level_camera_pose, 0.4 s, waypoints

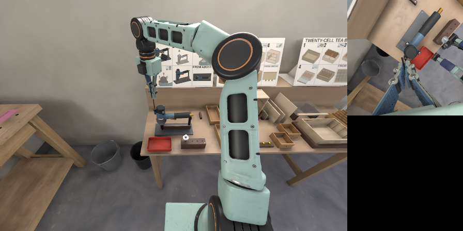R -104 364 529, 1 100 0, 80 -1 -60, 3. Base. Camera 1472, 0 70 72, 100 0 0
R474591382501600500580499440003 B500500500

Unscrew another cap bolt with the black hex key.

R474592383501600500599499487000
